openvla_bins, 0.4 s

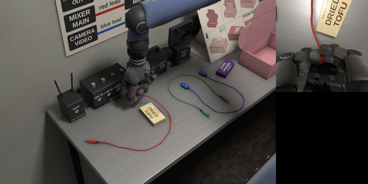R -1 21 1269, 0 74 68, -68 50 -54, 0, tips 0 -14 158, 15 3 158, -15 13 160. Base. Camera 903, 0 -73 -68

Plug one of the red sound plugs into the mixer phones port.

128 125 125 128 128 128 0 128 127 128 128 129 129 128 129 129 128 128 128
